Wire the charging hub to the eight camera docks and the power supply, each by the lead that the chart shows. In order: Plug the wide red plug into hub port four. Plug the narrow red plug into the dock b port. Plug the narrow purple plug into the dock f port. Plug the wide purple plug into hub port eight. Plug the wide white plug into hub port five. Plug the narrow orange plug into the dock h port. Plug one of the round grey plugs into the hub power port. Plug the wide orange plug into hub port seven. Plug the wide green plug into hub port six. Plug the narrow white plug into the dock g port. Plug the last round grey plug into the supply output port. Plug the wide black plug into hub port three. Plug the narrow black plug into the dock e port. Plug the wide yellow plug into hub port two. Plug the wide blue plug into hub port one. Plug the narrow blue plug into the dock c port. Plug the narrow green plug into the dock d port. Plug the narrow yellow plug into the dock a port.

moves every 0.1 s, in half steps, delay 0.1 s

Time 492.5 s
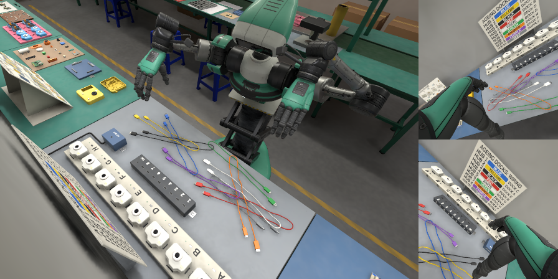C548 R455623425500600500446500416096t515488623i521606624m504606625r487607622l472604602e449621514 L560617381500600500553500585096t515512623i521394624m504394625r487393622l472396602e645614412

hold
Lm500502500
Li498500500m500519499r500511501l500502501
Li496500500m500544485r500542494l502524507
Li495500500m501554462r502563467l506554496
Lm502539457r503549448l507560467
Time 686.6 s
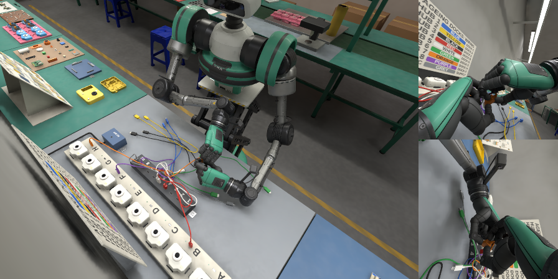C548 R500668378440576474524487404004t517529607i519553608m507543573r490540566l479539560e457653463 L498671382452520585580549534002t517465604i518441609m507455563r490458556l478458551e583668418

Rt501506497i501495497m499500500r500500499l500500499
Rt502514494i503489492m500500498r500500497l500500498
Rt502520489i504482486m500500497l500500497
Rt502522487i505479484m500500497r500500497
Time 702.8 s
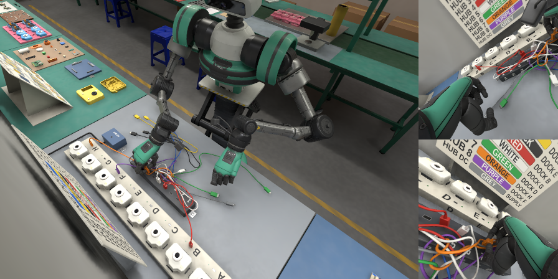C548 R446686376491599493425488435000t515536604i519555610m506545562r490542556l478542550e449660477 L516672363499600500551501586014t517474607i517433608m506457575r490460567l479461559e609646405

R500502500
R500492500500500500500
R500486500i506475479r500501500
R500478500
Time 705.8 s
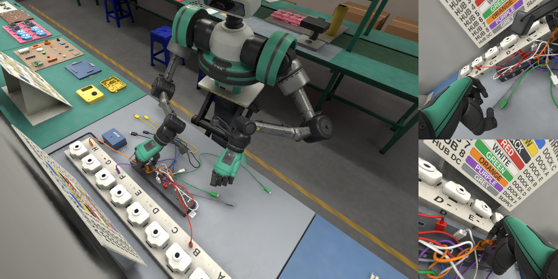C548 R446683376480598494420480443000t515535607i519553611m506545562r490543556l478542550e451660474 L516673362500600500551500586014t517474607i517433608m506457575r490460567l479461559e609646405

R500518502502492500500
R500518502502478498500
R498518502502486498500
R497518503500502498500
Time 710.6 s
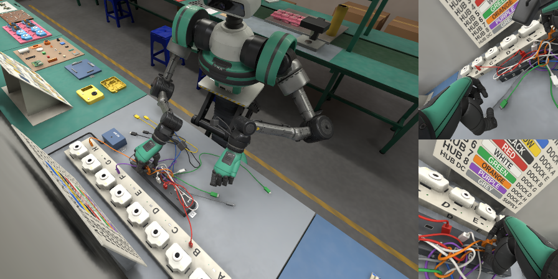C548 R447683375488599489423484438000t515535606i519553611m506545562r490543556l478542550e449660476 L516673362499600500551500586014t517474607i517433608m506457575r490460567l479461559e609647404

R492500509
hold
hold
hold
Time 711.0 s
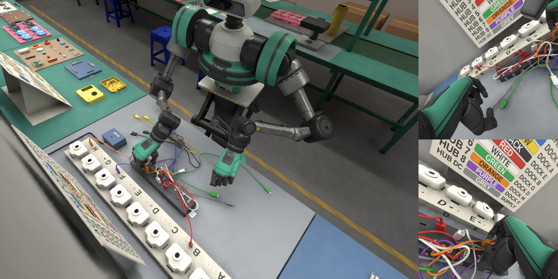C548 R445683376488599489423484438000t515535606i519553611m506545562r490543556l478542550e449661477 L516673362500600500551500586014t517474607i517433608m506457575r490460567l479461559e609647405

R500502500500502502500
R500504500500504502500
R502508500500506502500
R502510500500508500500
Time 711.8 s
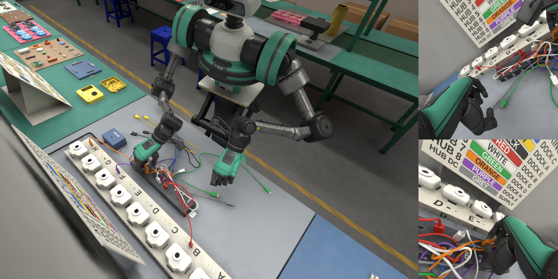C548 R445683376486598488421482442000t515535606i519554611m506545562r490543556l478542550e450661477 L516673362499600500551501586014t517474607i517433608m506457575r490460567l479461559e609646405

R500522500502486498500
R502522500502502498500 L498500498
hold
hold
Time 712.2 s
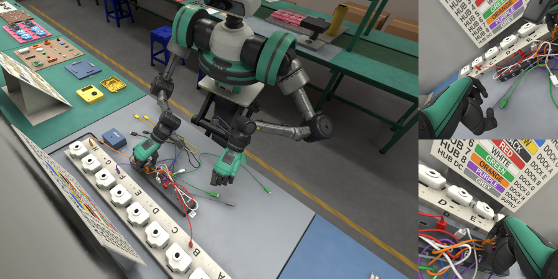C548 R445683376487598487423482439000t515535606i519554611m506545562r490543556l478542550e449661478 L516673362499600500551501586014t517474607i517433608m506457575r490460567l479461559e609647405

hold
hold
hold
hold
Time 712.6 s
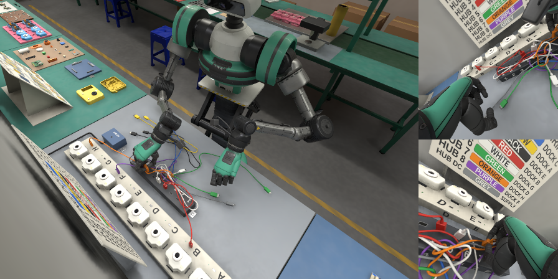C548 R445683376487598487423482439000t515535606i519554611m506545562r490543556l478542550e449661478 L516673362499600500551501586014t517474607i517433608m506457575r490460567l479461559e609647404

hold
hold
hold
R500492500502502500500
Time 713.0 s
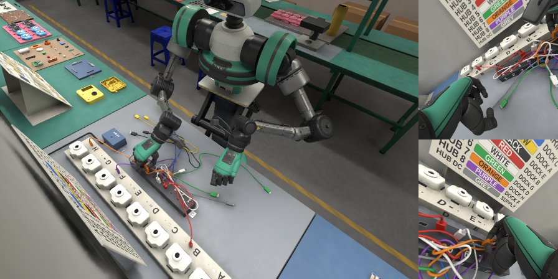C548 R445683376487598487423482439000t515535606i519554611m506545562r490543556l478542550e449661478 L516673362499600500551501586014t517474607i517433608m506457575r490460567l479461559e609647404

R500464500
R501440494
R508440493
R517468489e503484476
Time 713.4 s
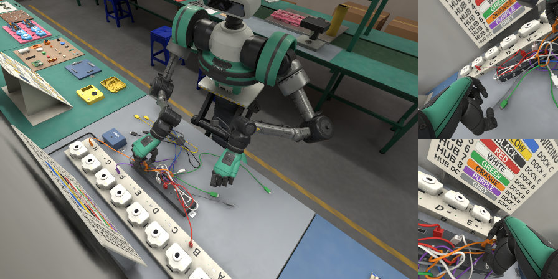C548 R446676376487598488422482439000t515535606i519554611m506545562r490543556l478542550e449660476 L516673362500600500551500586014t517474607i517433608m506457575r490460567l479461559e609647404

R519500486
R515530489
R505544495
R498542502500502498500
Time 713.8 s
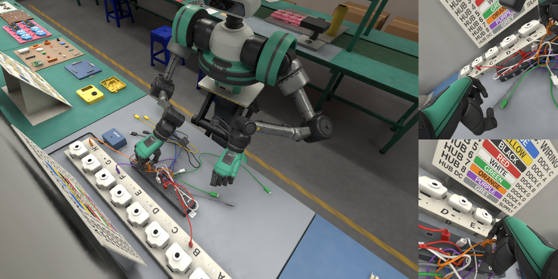C548 R449677373486598488423482439000t515535606i519554611m506545562r490543556l478542550e450658473 L516673362500600500551500586014t517474607i517433608m506457575r490460567l479461559e609646405

R495532503
R492518509500500500500
R487506512
R485500513
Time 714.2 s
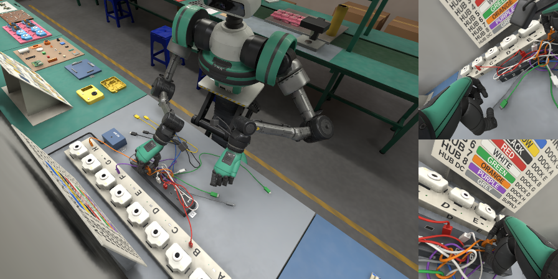C548 R447683375487598488422482440000t515535606i519554611m506545562r490543556l478542550e450660476 L516673362499600500551500586014t517474607i517433608m506457575r490460567l479461559e609646405

R487500512
hold
R497500503
hold
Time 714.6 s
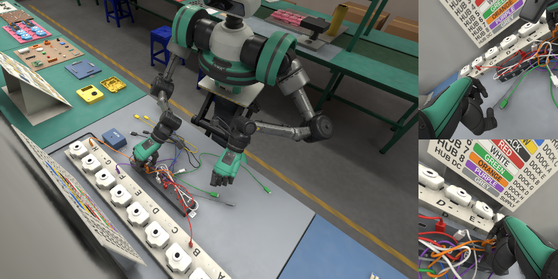C548 R445683376487598488422482440000t515535606i519554611m506545562r490543556l478542550e449661477 L516673362500600500551500586014t517474607i517433608m506457575r490460567l479461559e609646405

hold
R500500500502500498500
R500502502503502497500
R500506502503504497500
R500512502502508498500
R500514500500508500500
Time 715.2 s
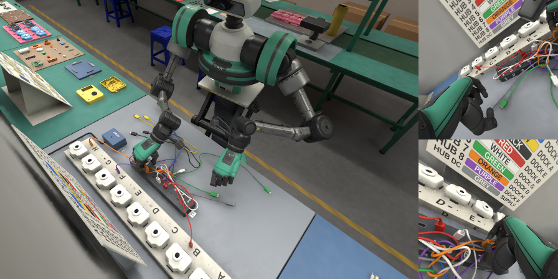C548 R445683376488599490421485440000t515535606i519554611m506545562r490543556l478542550e450661477 L516673362500600500551500586014t517474607i517433608m506457575r490460567l479461559e609646405

R500516500500506500500
R500518500502492500500
R500520500502478498500
R500522502502486498500
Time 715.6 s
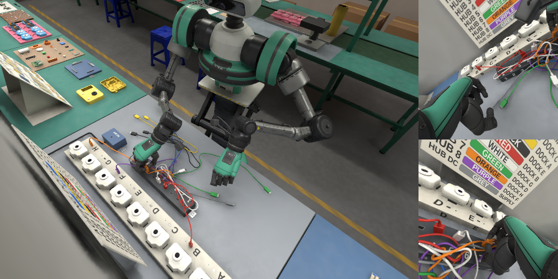C548 R446683376488599490421484440000t515535606i519554611m506545562r490543556l478542550e449661477 L516673362499600500551501586014t517474607i517433608m506457575r490460567l479461559e609646405

R497520503502502498500
R500520502502508500500
hold
hold
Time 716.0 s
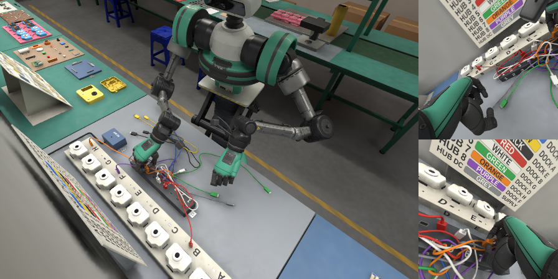C548 R446684376488599489422484439000t515535606i519554611m506545562r490543556l478542550e450661477 L516673362499600500551500586014t517474607i517433608m506457575r490460567l479461559e609646405

R497520503
hold
R498506502
R500478502e491492492
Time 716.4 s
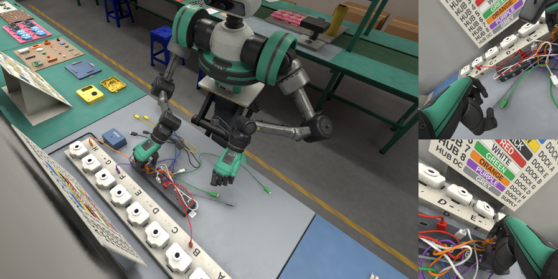C548 R446684376488599489422484439000t515535606i519554611m506545562r490543556l478542550e450661477 L516673362499600500551501586014t517474607i517433608m506457575r490460567l479461559e609646405

R500452500500502500500e491486484
R503434497500502500500e494482478
R510452492e503484476
R517484485
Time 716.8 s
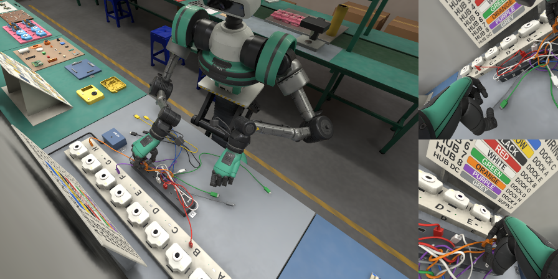C548 R446675376488599490422485440000t515535606i519554611m506545562r490543556l478542550e449658473 L515673362500600500551500586014t517474607i517433608m506457575r490460567l479461559e609646404

R517516485
R510538490
R502546498
R499538504
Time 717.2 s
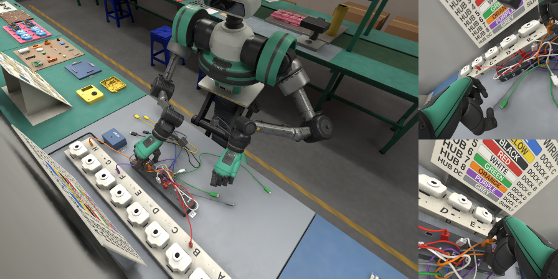C548 R449677374488599491422485440000t515535606i519554611m506545562r490543556l478542550e451658472 L516673362500600500551500586014t517474607i517433608m506457575r490460567l479461559e609646405

R494524507
R487512512
R485502513
R485498511
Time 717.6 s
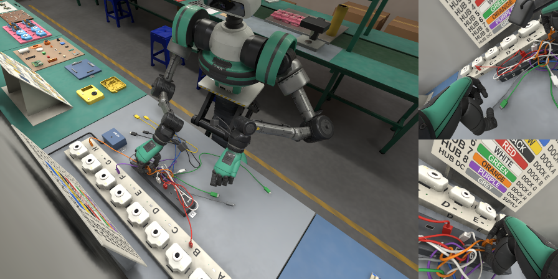C548 R448683375488599491422485440000t515535606i519554611m506545562r490543556l478542550e451660475 L516673362499600500551500586014t517474607i517433608m506457575r490460567l479461559e609646404

R490500508
R495500505
hold
hold
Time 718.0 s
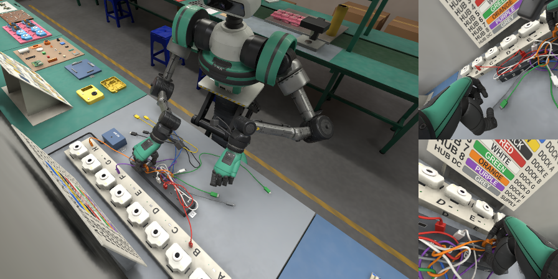C548 R445683376488599490422485440000t515535606i519554611m506545562r490543556l478542550e449660477 L516673362500600500551500586014t517474607i517433608m506457575r490460567l479461559e609646405

hold
R500502500497500495500
R500502500493502492500
R498502502492502490500e489502512
R498502502492500490500
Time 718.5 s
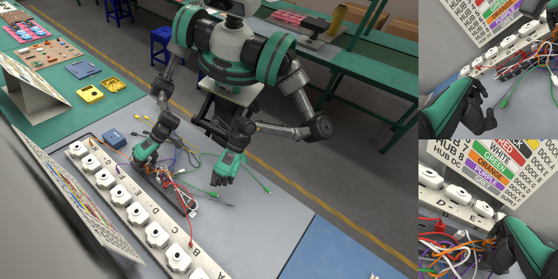C548 R446683376492599488421486441000t515535606i519554611m506545562r490543556l478542550e449661478 L516673362500600500551500586014t517474607i517433608m506457575r490460567l479461559e609646404

R500506500495502495500e484494507
R500512500498506498500
R500514500500508500500
R500518502502506498500e500500498
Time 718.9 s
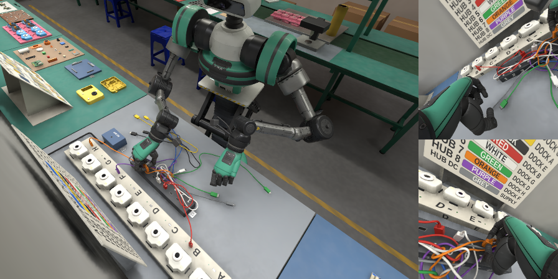C548 R446683376495599485419487442000t515535606i519554611m506545562r490543556l478542550e447660479 L516672362499600500551501586014t517474607i517433608m506457575r490460567l479461559e609646405

R500520500502492498500e490500510
R500522500502480498500e482502519
R500522502502486500500
R500524502502502500500
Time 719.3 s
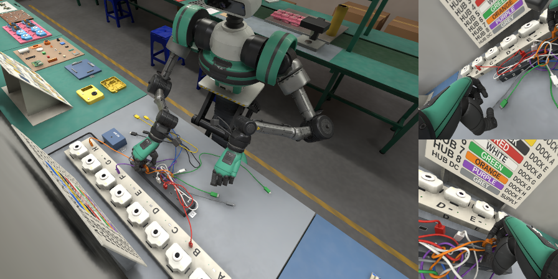C548 R446684376495599484422487439000t515535606i519554611m506545562r490543556l478542550e445660479 L516673362499600500551501586014t517474607i517433608m506457575r490460567l479461559e609646405

hold
hold
hold
R498510500
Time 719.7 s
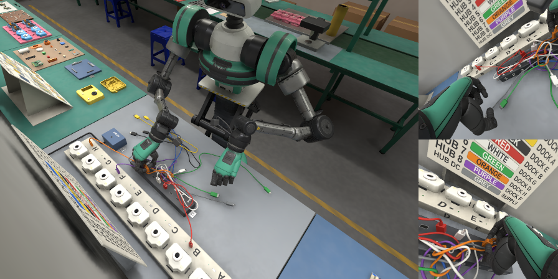C548 R446684376495599484421486440000t515535606i519554611m506545562r490543555l478542550e446660479 L516673362499600500551501586014t517474607i517433608m506457575r490460567l479461559e609646404

R500500500500500500500
R500492500
R500484500
R500486500
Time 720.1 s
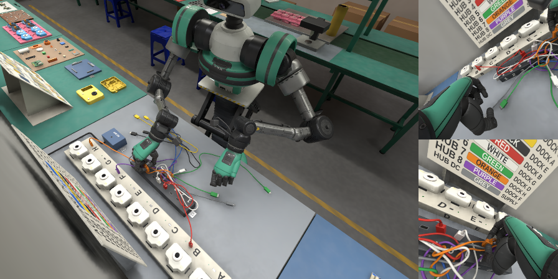C548 R446683376495599484421486440000t515535606i519554611m506545562r490543556l478542550e446660479 L516673362500600500551500586014t517474607i517433608m506457575r490460567l479461559e609647404

hold
hold
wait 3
R500498500
hold
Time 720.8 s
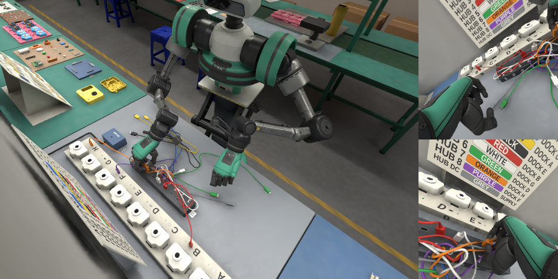C548 R446682376495599484421486440000t515535606i519553611m506545562r490543556l478542550e446660479 L516673362500600500551500586014t517474607i517433608m506457575r490460567l479461559e609646404

hold
hold
R500504502499504494500
R500508502499508487500
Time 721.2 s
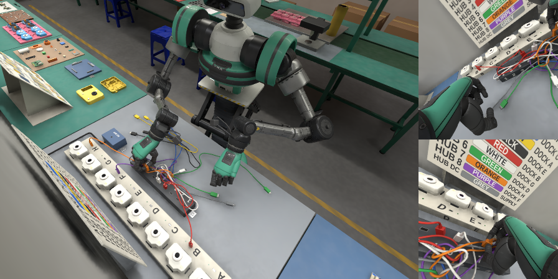C548 R446682376495599484421486440000t515535606i519553611m506545562r490543556l478542550e446660479 L516673362500600500551500586014t517474607i517433608m506457575r490460567l479461559e609646404

R500512502500510490500
R500514502499508496500
R500514502500508500500
R500514500500506500500
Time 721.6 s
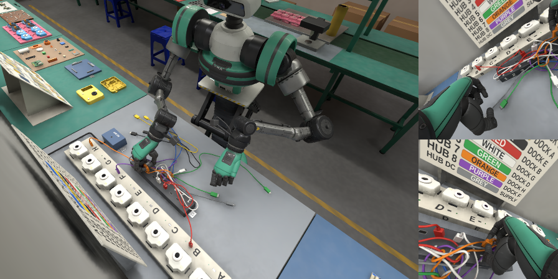C548 R446683376500599484417490445000t515535606i519553611m506545562r490543556l478542550e447660479 L516673362500600500551500586014t517474607i517433608m506457575r490460567l479461559e609646404

R500514500500492500500
R500514500500478500500
R500514500500486498500
R500514500502502498500
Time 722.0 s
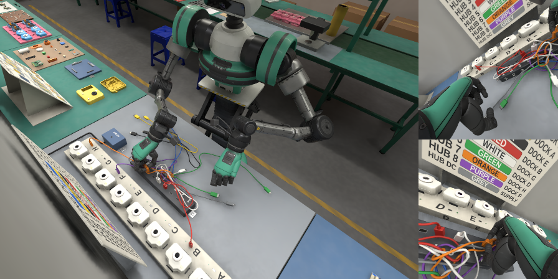C548 R446684376500599483420489441000t515535606i519554611m506545562r490543555l478542550e446661480 L516673362499600500551501586014t517474607i517433608m506457575r490460567l479461559e609646404

R500514500
hold
hold
hold
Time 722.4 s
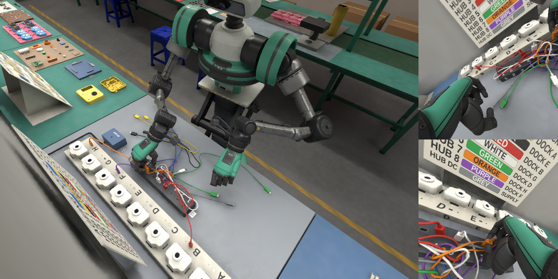C548 R446684376500599483419490442000t515535606i519554611m506545562r490543555l478542550e447661479 L516673362499600500551500586014t517474607i517433608m506457575r490460567l479461559e609647404

hold
R500506500
R500498500500498500500
R500494500502490502500
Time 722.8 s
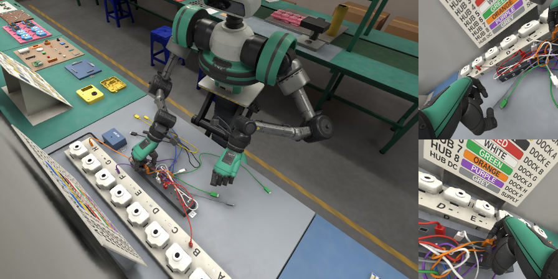C548 R446684376500599484419490442000t515535606i519554611m506545562r490543555l478542550e447661479 L516673362499600500551500586014t517474607i517433608m506457575r490460567l479461559e609647404

R500494502505480503500
hold
hold
R500506500500502500500
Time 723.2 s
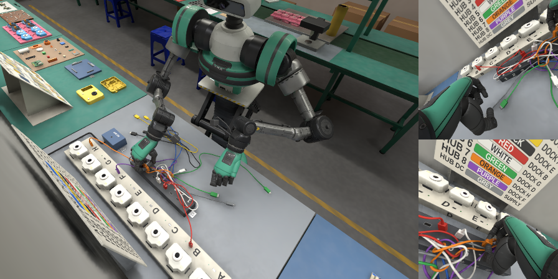C548 R446683376499599486425490435000t515535606i519553611m506545562r490543556l478542550e445660480 L516673362499600500551500586014t517474607i517433608m506457575r490460567l479461559e609647404

R500510500500504500500
R500512500500506500500
R500512502
R500514502500492500500
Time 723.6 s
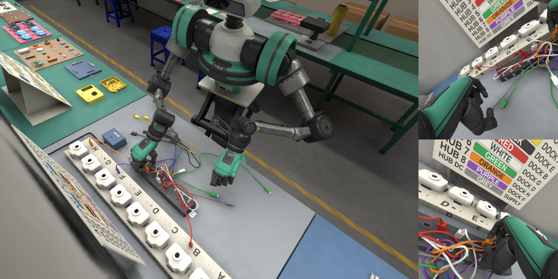C548 R446684376499599486423490437000t515535606i519554611m506545562r490543556l478542550e446660480 L516673362499600500551500586014t517474607i517433608m506457575r490460567l479461559e609646404

R500514500500482498500
R500516502502488498500
R500516502502502498500
hold
